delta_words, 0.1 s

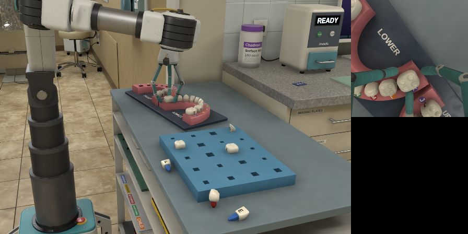R -21 473 1383, 0 100 0, -82 0 57, 48, tips 0 -30 199, 26 15 200, -26 15 199. Base. Camera 527, 1 37 93, 100 -2 0

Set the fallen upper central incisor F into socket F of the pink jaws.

R up 12 open 1t500500500i500500500m500500500 B500500500
